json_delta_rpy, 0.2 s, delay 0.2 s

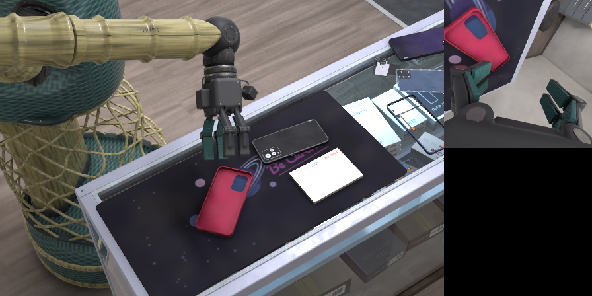R 609 -452 1087, 22 -76 -61, 52 -44 73, 102. Camera 865 -1273 2146, -19 61 -77, 97 24 -6

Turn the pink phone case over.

{"arm": {"position": {"x": -0.6, "y": 13.6, "z": -11.4}, "rotation": {"roll": -1.9, "pitch": 15.4, "yaw": 5.7}}}
